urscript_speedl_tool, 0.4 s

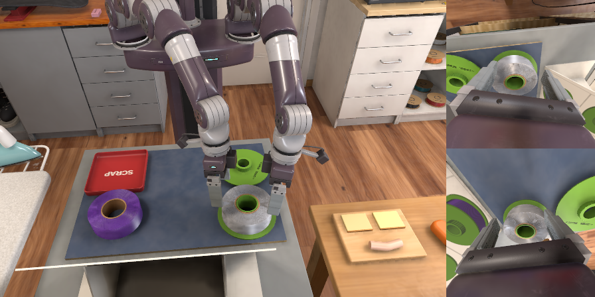R -18 652 563, 7 99 -13, 18 12 98, 94. L 118 652 537, -11 99 -11, -18 -13 -98, 94. Base. Camera 755, -1 67 74, 100 2 0

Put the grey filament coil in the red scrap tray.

speedl(in_tool([0.018, 0.003, 0.028, 0.00, 0.00, 0.00]), a=5) # right
rq_move(98) # right
speedl(in_tool([0.017, -0.004, 0.026, 0.00, 0.00, 0.00]), a=5) # left
rq_move(98) # left
set_base([0.000, 0.000, 0.000])
